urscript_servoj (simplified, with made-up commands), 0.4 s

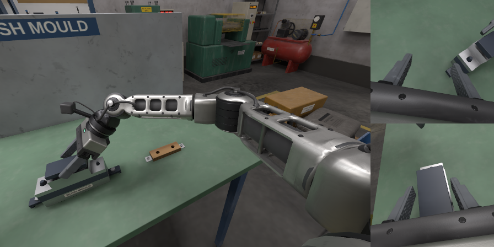R joints 79 19 -86 72 -60 48 -53, 522 85 982, 0 80 -61, 100 -1 0, 64. L joints 32 46 -11 97 -105 73 -27, 549 270 1003, 56 -53 -64, -69 -72 0, 70. Torso joints 428. Base. Camera 116 -44 1318, 70 -41 -58, -50 -86 0
right: servoj([1.3742, 0.3258, -1.5016, 1.2517, -1.0524, 0.8395, -0.9308])
right: rq_move(107)
left: servoj([0.5519, 0.7959, -0.1974, 1.6942, -1.8261, 1.2658, -0.4646])
left: rq_move(93)
set_torso([0.428])
set_base([0.000, 0.000, 0.0000])

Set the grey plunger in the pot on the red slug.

right: servoj([1.4297, 0.3968, -1.4756, 1.3139, -1.0333, 0.8933, -0.8963])
right: rq_move(20)
set_base([0.000, 0.000, 0.0001])
